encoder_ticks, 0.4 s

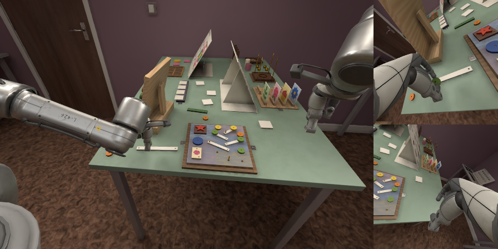R joints 126 57 -109 105 -93 64 -97, 604 -117 242, 0 -1 -100, 98 -18 0, 24, tips 15 23 122, 17 79 124, 6 47 80, -11 43 71. L joints 75 87 -94 142 41 -81 118, 523 353 66, 0 0 -100, -82 -57 1, 11, tips 17 -33 122, 18 -72 123, 7 -48 70, -11 -45 62. Torso joints 614. Base. Head 23 37. Camera 135 35 526, 73 31 -61, 39 -92 0
3476,2695,802,3240,988,2775,950,24,15,23,122,17,79,124,6,47,80,-11,43,71,2899,3035,973,3665,2520,1128,3386,11,17,-33,122,18,-72,123,7,-48,70,-11,-45,62,614,0,0,2048,2307,2471

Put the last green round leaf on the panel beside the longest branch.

3474,2695,801,3243,984,2773,955,24,15,23,122,17,78,124,6,47,79,-11,43,70,2963,2832,996,3603,2621,992,3515,0,17,-36,121,18,-68,122,7,-47,71,-11,-45,62,617,0,0,2048,2306,2471
